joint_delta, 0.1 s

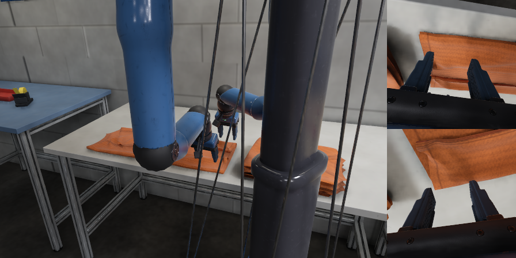R joints 12 -10 100 -12 -78 53, 396 -329 64, 15 -24 -96, 89 45 3, 55. L joints -57 -9 99 1 -63 -7, 294 -115 76, 23 -38 -90, 89 46 4, 54. Torso joints 816. Base. Camera -417 505 599, 72 -57 -40, -63 -78 -3

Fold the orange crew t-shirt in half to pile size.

R490507479487509498500 L488522452504537524500 B500500500
